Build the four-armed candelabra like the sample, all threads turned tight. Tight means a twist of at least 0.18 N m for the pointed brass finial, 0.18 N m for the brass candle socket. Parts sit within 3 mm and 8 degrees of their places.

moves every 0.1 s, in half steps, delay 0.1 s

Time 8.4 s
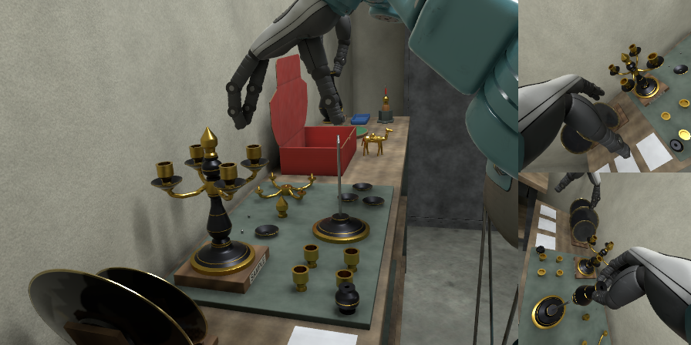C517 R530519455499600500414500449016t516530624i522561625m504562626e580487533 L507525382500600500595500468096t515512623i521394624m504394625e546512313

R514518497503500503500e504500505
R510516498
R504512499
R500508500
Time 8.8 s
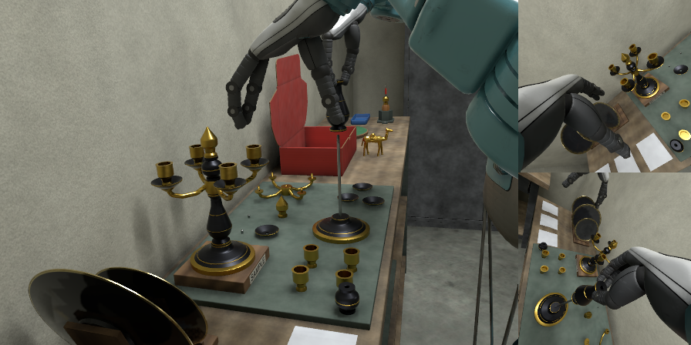C517 R534523454497600503414499449016t516530624i522561625m504562626e580487534 L507525382500600500595500469096t515512623i521394624m504394625e546512313

Rt502521493m500489495
hold
hold
hold
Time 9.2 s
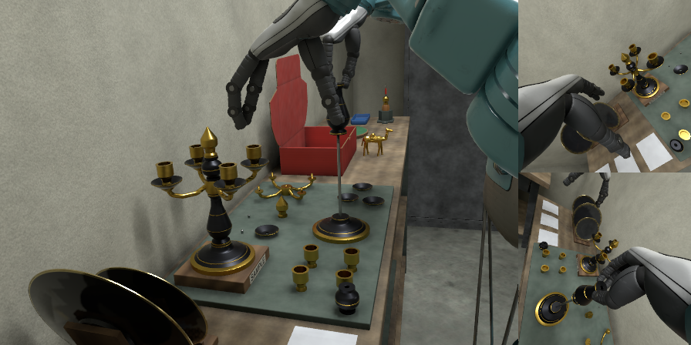C517 R534524455497600503414499449016t516530624i522561625m504562625e580488534 L507525382500600500595500468096t515512623i521394624m504394625e546512313

hold
R500500500
R500502500
R500502500
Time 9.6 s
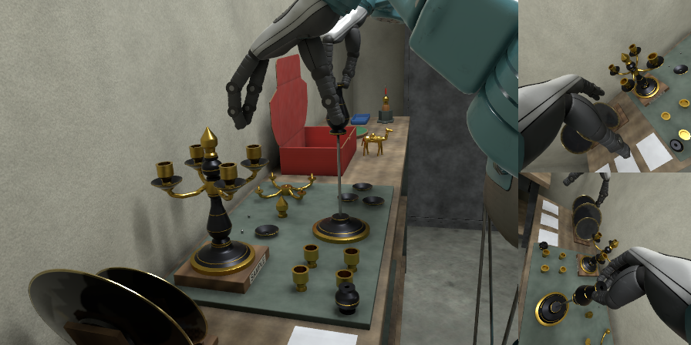C517 R533524455497600503414499449016t516530624i522561625m504562625e580488534 L507525382500600500595500469096t515512623i521394624m504394625e546512313

R498502501
R500504500
R500506500
R500506500
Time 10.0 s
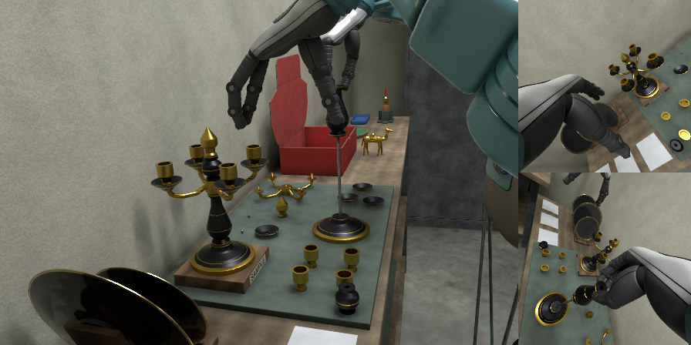C517 R533525455497600503414499449016t516530624i522561625m504562625e580489534 L507525382500600500595500469096t515512623i521394624m504394625e546512313

R500506500
R502508499
R502510499
R500510500
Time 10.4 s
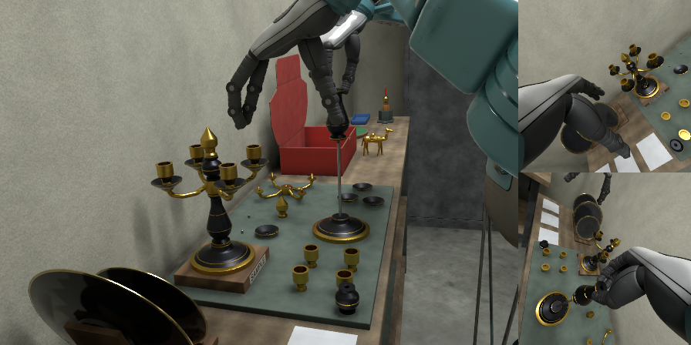C517 R533527455497600503414499449016t516530624i522561625m504562625e580490534 L507525382500600500595500469096t515512623i521394624m504394625e546512313

R500510500
R500510500
R500510500
R500508500
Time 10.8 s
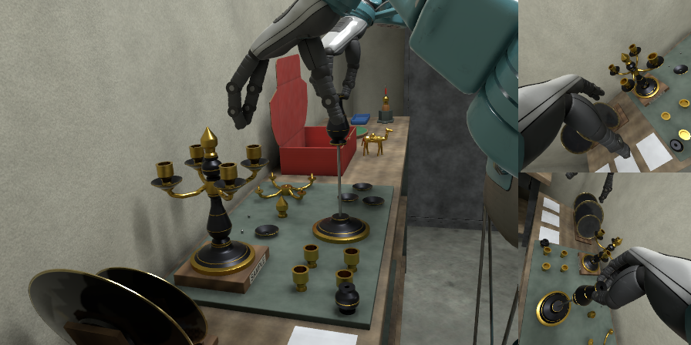C517 R533530455497600503414499448016t516530624i522561625m504562625e580491535 L507525382500600500595500468096t515512623i521394624m504394625e546512313

hold
hold
hold
R501514502
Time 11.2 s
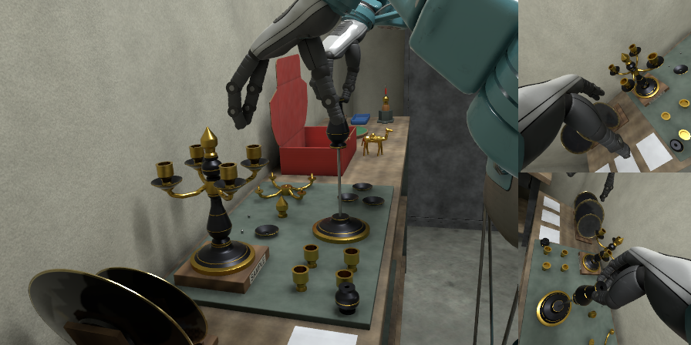C517 R533531455497600503414499449016t516530624i522561625m504562625e580492535 L507525382500600500595500468096t515512623i521394624m504394625e546512313

R501532502
R500550500
R499558498
R500566500
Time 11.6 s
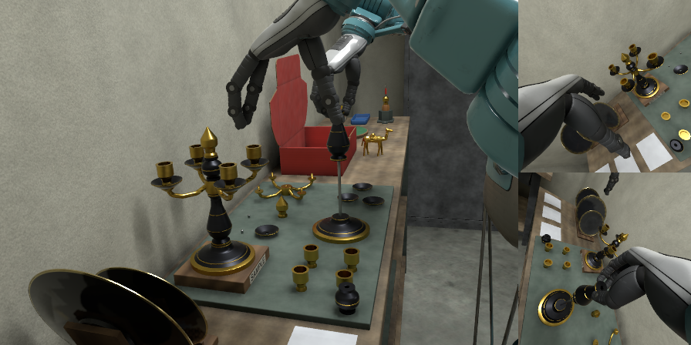C517 R533541455498600503414499449016t516530624i522561625m504562625e580498535 L507525382500600500595500468096t515512623i521394624m504394625e546512313

R500566500t500521493i498488496m501489495
R502564499e503534501
R500562500e503530501
R500556500
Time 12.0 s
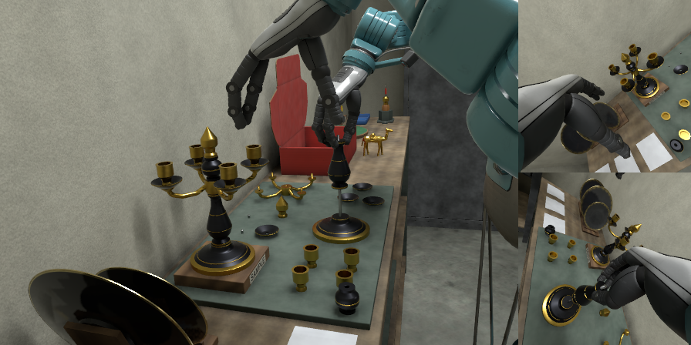C517 R533555455497600503414499449017t516530624i521562625m504562625e581506535 L507525382500600500595500468096t515512623i521394624m504394625e546512313

R500550500
R501542502
R501534502
R500526500
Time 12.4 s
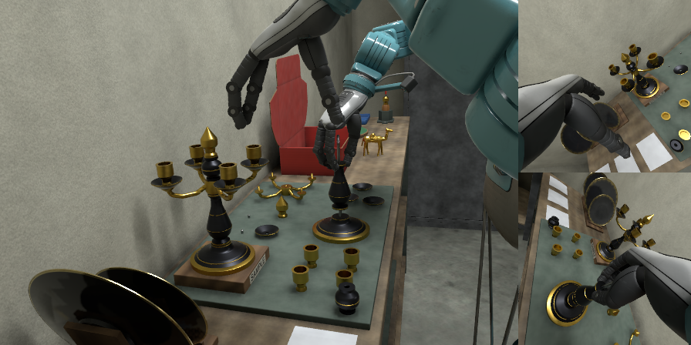C517 R533563455497600503414499448017t516530624i521562625m504562625e581511535 L507525382500600500595500468096t515512623i521394624m504394625e546512313

R500520500
hold
hold
hold
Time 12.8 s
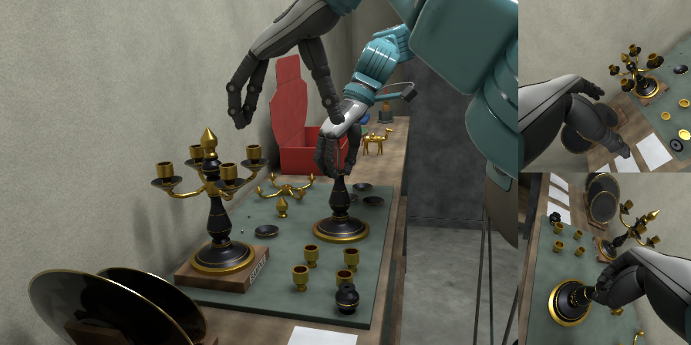C517 R533567455497600503414499449017t516530624i521561625m504562625e581513535 L507525382500600500595500468096t515512623i521394624m504394625e546512313

R500500500t500511497i500494498m501494497
Rt501500500i500500501m500499500
R500500500500498500500t500499500i500501500m500501500
R502498499t500499500i500501500m500502500
R503498501500498500500t500499499i500502499m500502499
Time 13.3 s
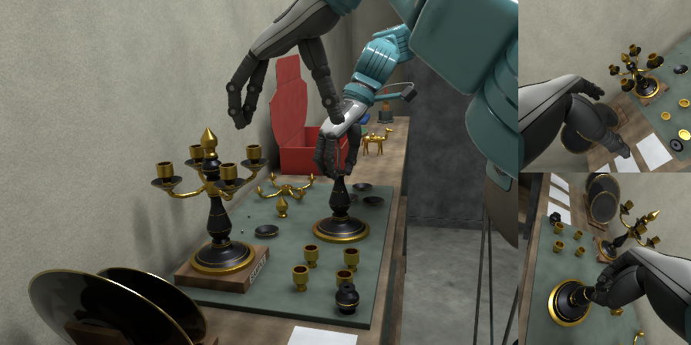C517 R533567455497600503415499448020t516528625i521563625m504563626e582513535 L507525382500600500595500468096t515512623i521394624m504394625e546512313

R501498502t500498500i500503500m500503500
R500494504500500500500t499493500i500509500m500509500
R502496512500502500500t499488500i500514500m500514500
R507522536t500484500i500517500m500516500
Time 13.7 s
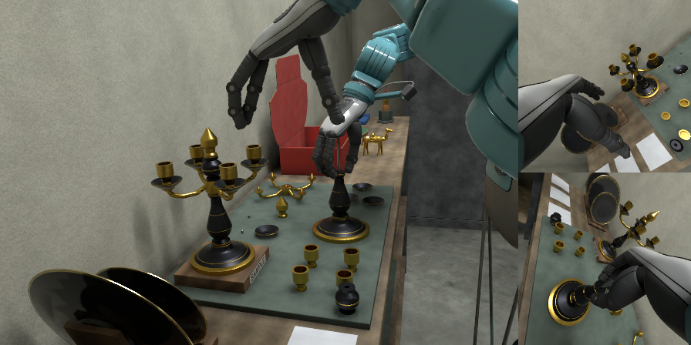C517 R533566455497600503415499448031t515523624i521570625m504570626e582513535 L507525382500600500595500468096t515512623i521394624m504394625e546512313

R510552560499502498500m500512500
R519562583e566512548
R531578604500502494500t500497500e584510556
R525558598i500501500e583506549
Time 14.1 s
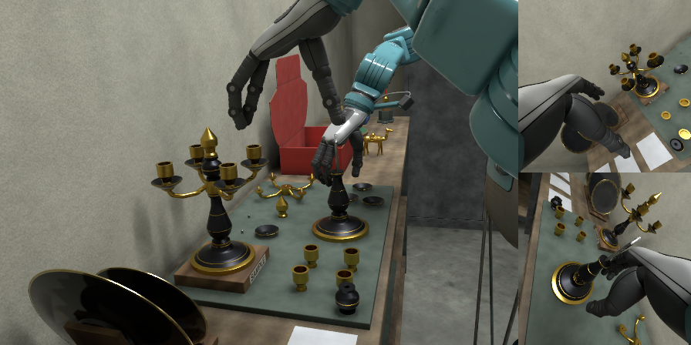C517 R537575469499600503414500449059t515510624i521584625m504584625e590514542 L507525382500600500595500469096t515512623i521394624m504394625e546512312

R522542586e573498540
R520534574e561494530
R517528566497500499500
R515524556
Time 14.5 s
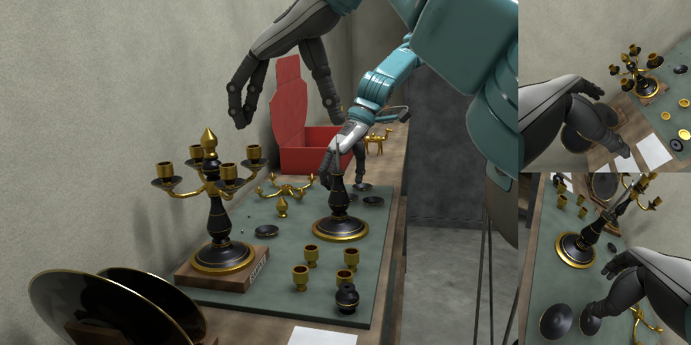C517 R542585488499600500414499449061t515509624i521585625m504584625e609514552 L507525382500600500595500468096t515512623i521394624m504394625e546513313

R512520547
R509516535
R508512527
R503506514
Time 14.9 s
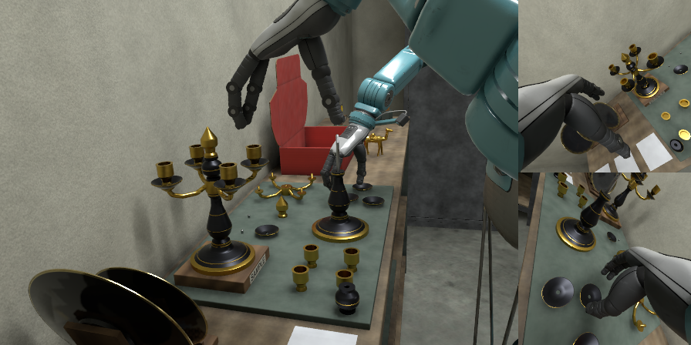C517 R544589496499600500414499449061t515509624i521585625m504584625e615513554 L507525382500600500595500469096t515512623i521394624m504394625e546513313

R500502504
hold
hold
R500514500
R499526498499500498500
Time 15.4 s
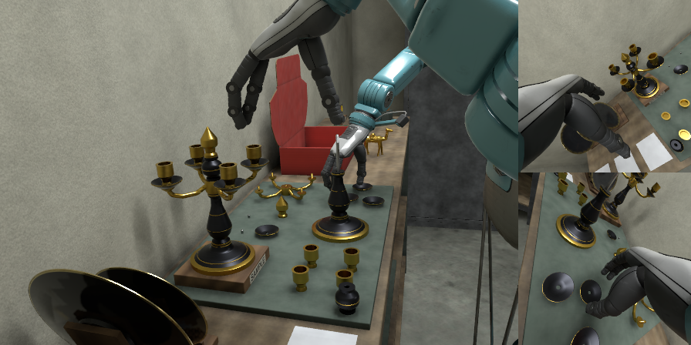C517 R544589497499600500414499449061t515509624i521585625m504584625e615514554 L507525382500600500595500468096t515512623i521394624m504394625e546512313

R499530498
R500526500
R500522500
R500516500
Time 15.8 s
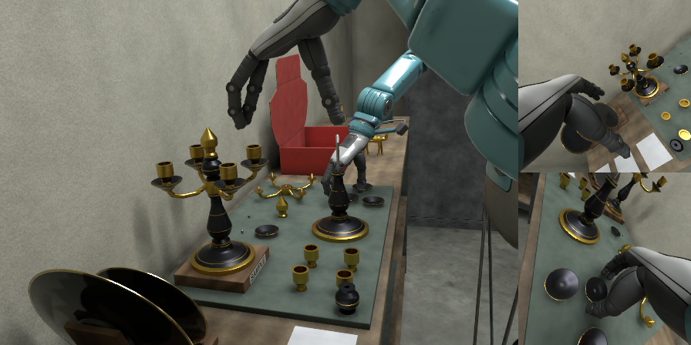C517 R544595497500600500414500449061t515509624i521585625m504584625e614517553 L507525382500600500595500468096t515512623i521394624m504394625e546513313

R500508500
hold
Rm500501500
hold
Rt500503500i500497500m500497500
Rt500505500i500495500m500495500
Ri500495500
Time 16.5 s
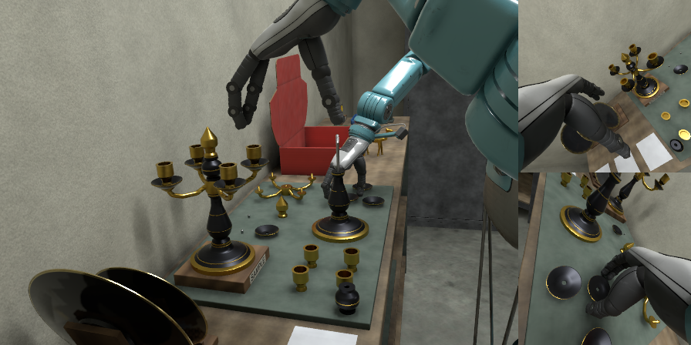C517 R544596496500600500414500449058t515509624i521582625m504583625e614517553 L507525382500600500595500468096t515512623i521394624m504394625e546513313

Rt500505500i500495500m500495500
Rt500505500i500495500m500495500
Rt500505500i500495500m500495500
Rt500505500i500495500m500495500
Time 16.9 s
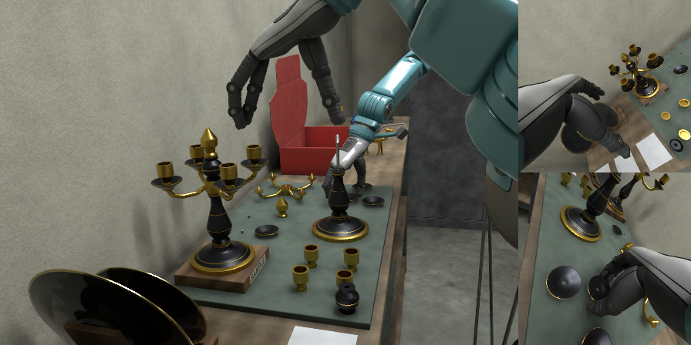C517 R544596496500600500414500449051t515512624i521577625m504577625e614517553 L507525382500600500595500468096t515512623i521394624m504394625e546513313

Rt500505500i500495500m500495500
Rt500505500i500495500m500495500
Rt500501500i500494500m500498500
Rt500502500i500499500
Rt500506499i500497499
Rt500509499i500496499m500498499
Ri500495499m500497499
R500498500
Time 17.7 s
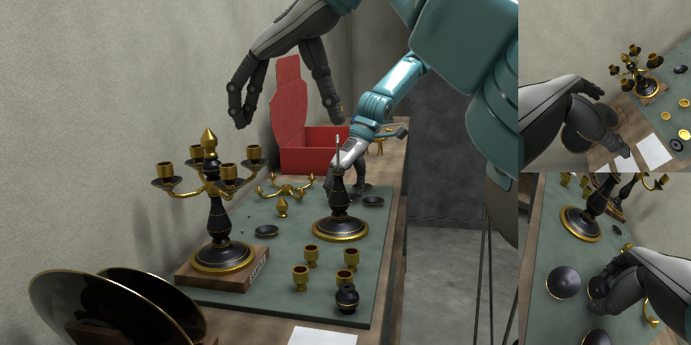C517 R544596496500600500414500449045t515514624i521575625m504573625e614517553 L507525382500600500595500468096t515512623i521394624m504394625e546513313

R494486500
R480470499
R457460495
R435458493e450476487
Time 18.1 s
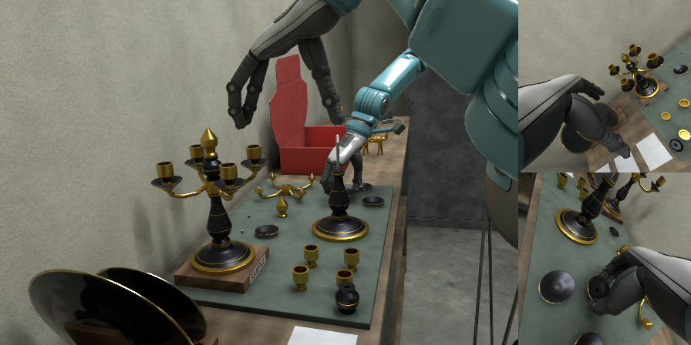C517 R541592496500600500414500449045t515514624i521574625m504573625e613516553 L507525382500600500595500468096t515512623i521394624m504394625e546513313

R425460495e442474482
R426464503
R434470506
R443474507
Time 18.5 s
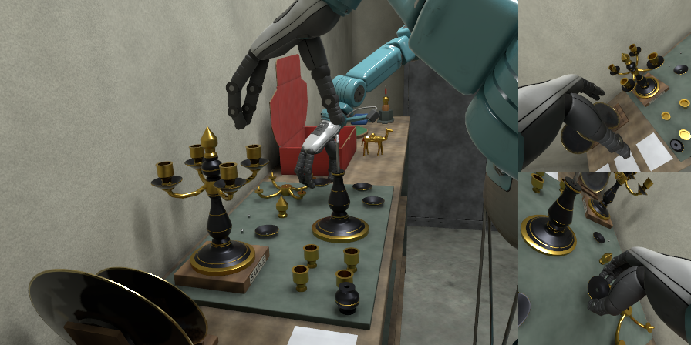C517 R524584496500600500414500449045t515514624i521574625m504573625e600510548 L507525382500600500595500469096t515512623i521394624m504394625e546512313

R452478508
R458482508
R468486506501500502500
R478490504
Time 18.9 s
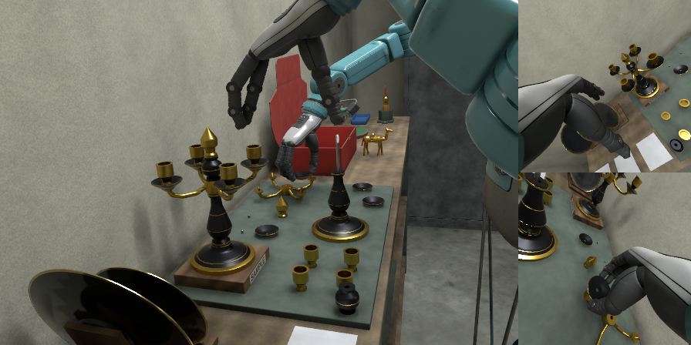C517 R515580498500600500414500449045t515514624i521574625m504573625e594509546 L507525382500600500595500468096t515512623i521394624m504394625e546512313

R488494502
hold
hold
hold
R506512500
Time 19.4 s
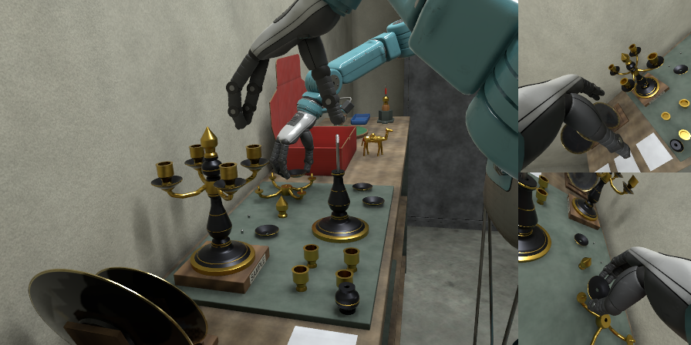C517 R514579498500600500414500449045t515514624i521574625m504573625e593509545 L507525382500600500595500468096t515512623i521394624m504394625e546512313

R513522499
R513526501
R509522501
R504518500
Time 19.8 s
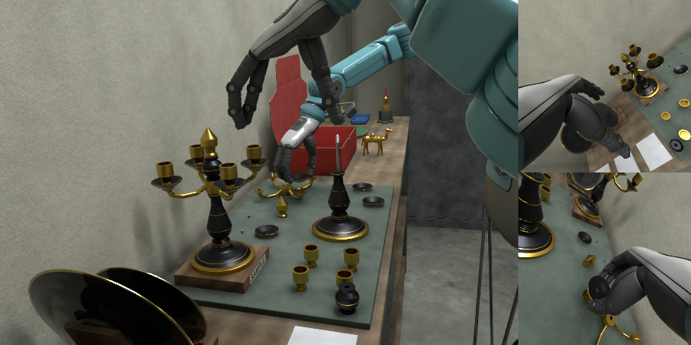C517 R516583498500600500414500449045t515514624i521574625m504573625e595511546 L507525382500600500595500468096t515512623i521394624m504394625e546512313

R503514501
R500508500
hold
hold
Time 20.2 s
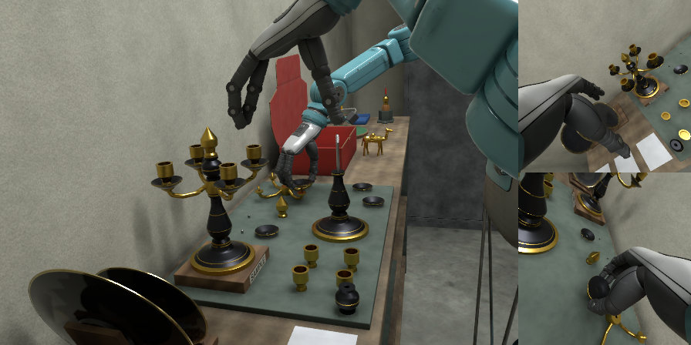C517 R516586498500600500414500449045t515514624i521574625m504573625e595512545 L507525382500600500595500469096t515512623i521394624m504394625e546512313

Rt502508499
hold
R500500500
R500502500
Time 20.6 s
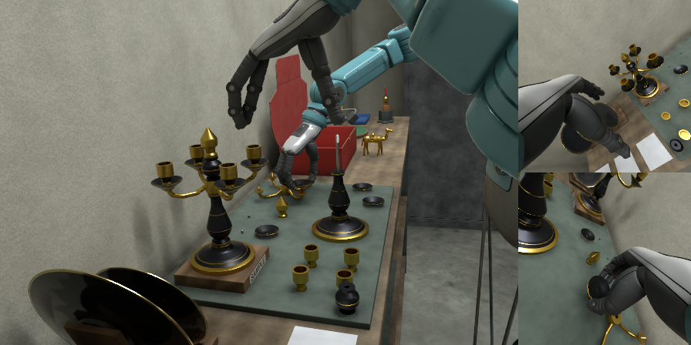C517 R516586498500600500414500449044t516514624i521574625m504573625e595512545 L507525382500600500595500468096t515512623i521394624m504394625e546512313

hold
R500504500t499507499i500495499
hold
R500502500
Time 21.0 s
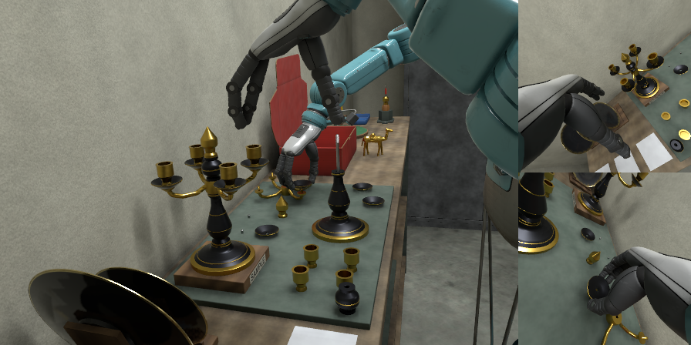C517 R516586498500600500414500449044t516514624i521574625m504573625e594512545 L507525382500600500595500468096t515512623i521394624m504394625e546512313

R500502500
R500504500
R500504500
R500506500
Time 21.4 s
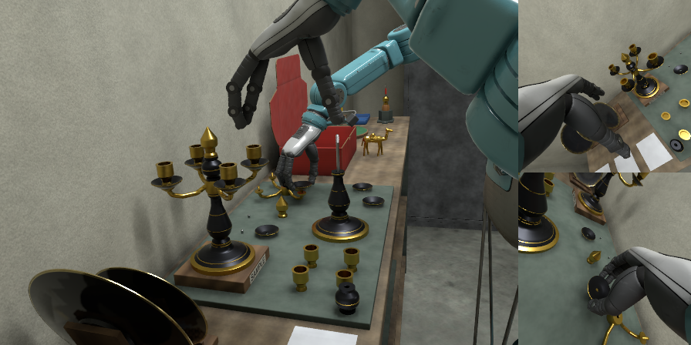C517 R516587498500600500414500449044t515514624i521574625m504573625e594513545 L507525382500600500595500468096t515512623i521394624m504394625e546512313

R500508500
R500510500
R500508500e497496499
R500508500
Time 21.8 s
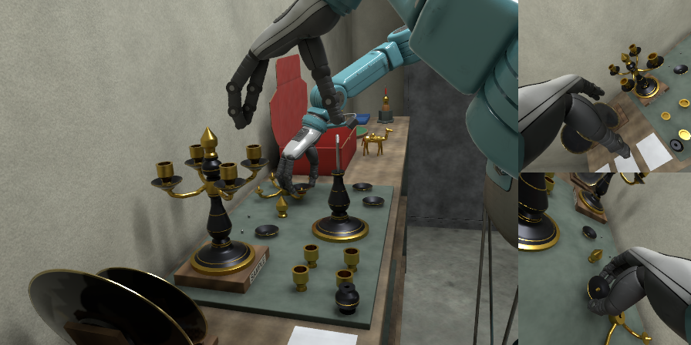C517 R516589498500600500414500449044t515514624i521574625m504573625e594514545 L507525382500600500595500468096t515512623i521394624m504394625e546512313

hold
hold
hold
Rt501506500i499497500
Rt500502500i500499500m500499500
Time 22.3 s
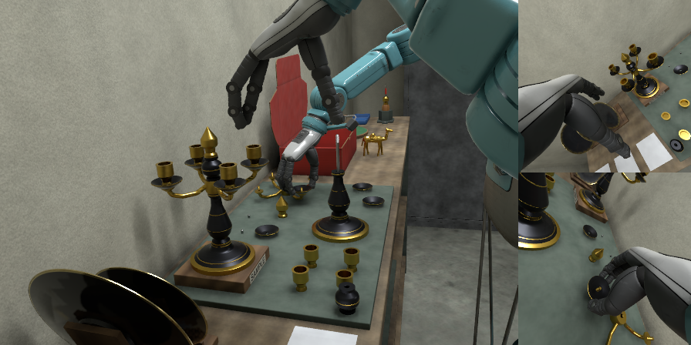C517 R516589498500600500414500449045t515514624i521574625m504573625e594513544 L507525382500600500595500468096t515512623i521394624m504394625e546512313

R500500500500498500500t500499500i500501500m500501500
R501496502t500499500m500502500
R505484502500500500500t500498500i500502500m500502500
R515472505500502500500t500498500i500502500m500503500
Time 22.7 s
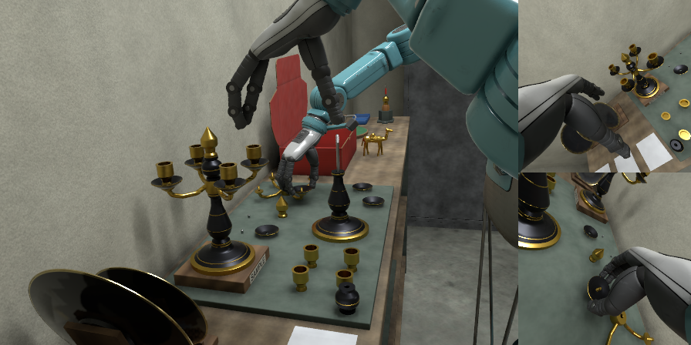C517 R516589498500600500415500448048t515513624i521576625m504575625e594512545 L507525382500600500595500469096t515512623i521394624m504394625e546512313

R543482516t500495500i500507500m500507500
R571498528i500508500m500509500
R586508535t500498500
R588510535
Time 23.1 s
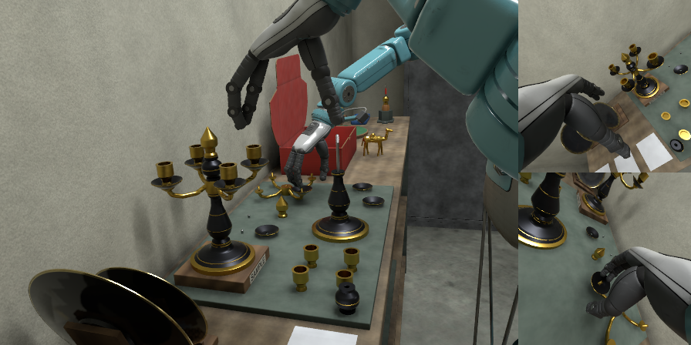C517 R527586502499600500414499449060t515508624i521583625m504583625e606511552 L507525382500600500595500468096t515512623i521394624m504394625e546512313

R583510532
R575508529
R566506526
R558506523
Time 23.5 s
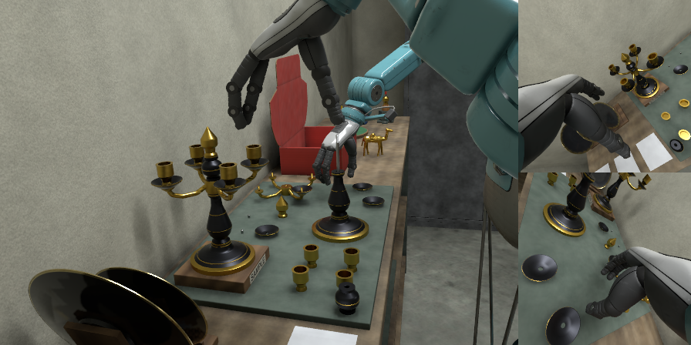C517 R544588509499600500414499449061t515508624i521584625m504584625e622510556 L507525382500600500595500468096t515512623i521394624m504394625e546512313

R548506518
R540504515
R530504512
R523504510
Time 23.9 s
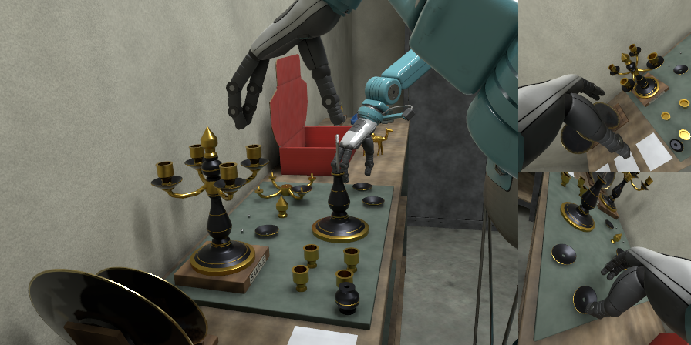C517 R553589512499600500414499449061t515508624i521584625m504584625e630509557 L507525382500600500595500469096t515512623i521394624m504394625e546512313

R513502506
hold
hold
hold
R500512500
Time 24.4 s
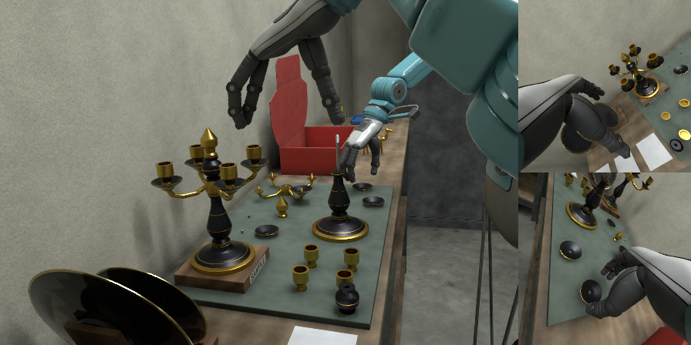C517 R556589514500600500414500449061t515508624i521584625m504584625e633508557 L507525382500600500595500469096t515512623i521394624m504394625e546512313

R499524498
R499530498
R500526500e484506498
R500520500
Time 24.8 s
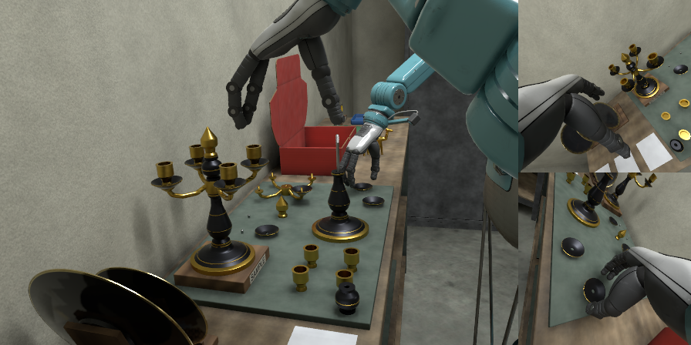C517 R556594513500600500414500449061t515508624i521584625m504584625e631510557 L507525382500600500595500468096t515512623i521394624m504394625e546512313

R500514500
R502510499
R500504500
hold
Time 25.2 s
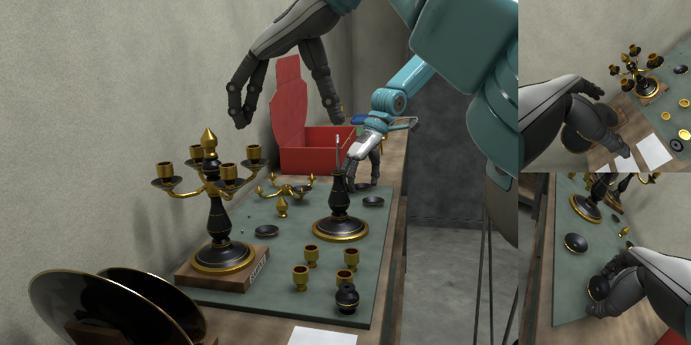C517 R556596513499600500414499449061t515508624i521584625m504584625e630510557 L507525382500600500595500468096t515512623i521394624m504394625e546512313

Rm501501500
Rt500505500i500497500m501497500
Rt500507500i500495500m500495500
Rt500506500i500495500
Rt500505500i500495500m500495500
Rt500505500i500495500m500495500
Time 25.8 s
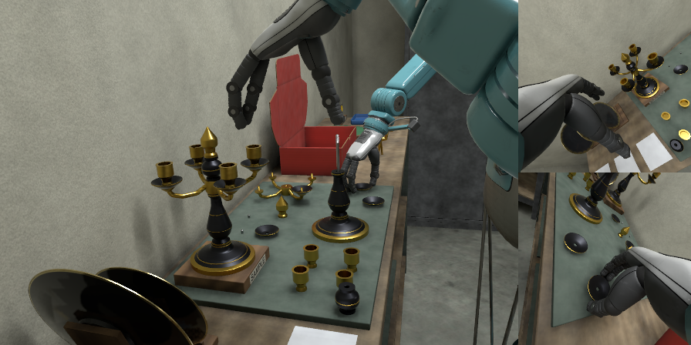C517 R556596513500600500414500449053t515512624i521580625m504580625e630510557 L507525382500600500595500469096t515512623i521394624m504394625e546512313

Ri500495500m500495500
Rt500505500i500495500m500495500
Ri500495500m500495500
Rt501500500i500495500m500498500
Rt500504500i500498500m500500499
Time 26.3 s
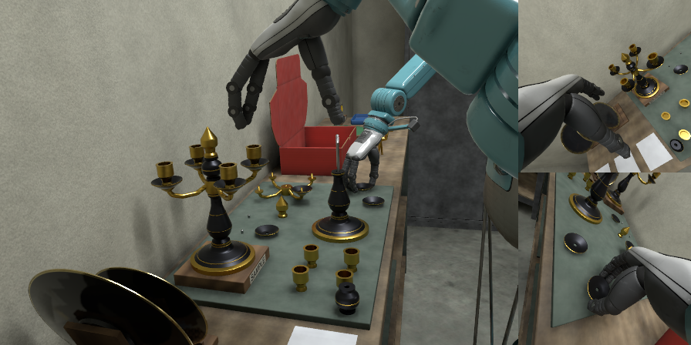C517 R556596513499600500414499449046t515513624i521575626m504574625e630510557 L507525382500600500595500469096t515512623i521394624m504394625e546512313

Rt500508499i500497499m500499499
hold
Rt501508499i500496499m500498500
R500500500
R498496501i499495500
R491484504
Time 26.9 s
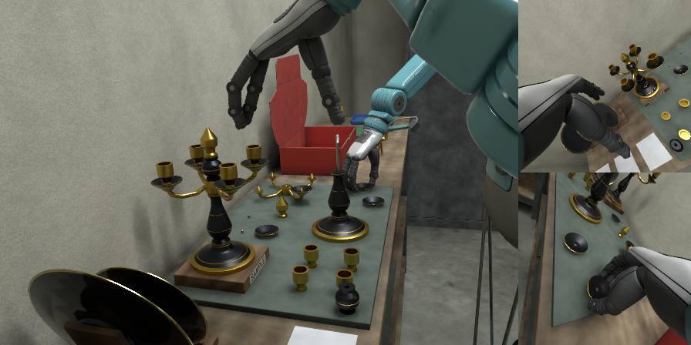C517 R556596513500600500414500449045t515515624i522575625m504574625e630510557 L507525382500600500595500468096t515512623i521394624m504394625e546512313

R477470507
R448466516
R423466523
R414466527
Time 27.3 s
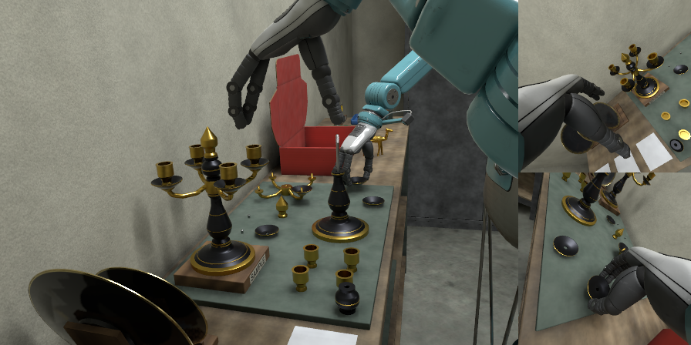C517 R549591516500600500414500449045t515515624i521575626m504574625e624508556 L507525382500600500595500469096t515512623i521394624m504394625e546512313

R418466525
R428468524
R437470520e455494489
R446476516e460492490
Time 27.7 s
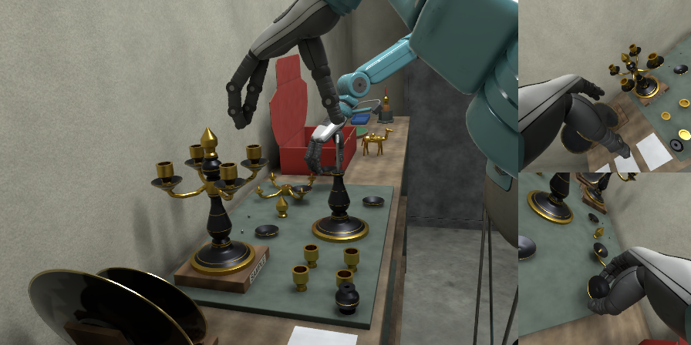C517 R532584521500600500414500449045t515515624i521575626m504574625e614507554 L507525382500600500595500469096t515512623i521394624m504394625e546512313

R456480515
R468484510t499507500i500495499
R475488507
R486492503
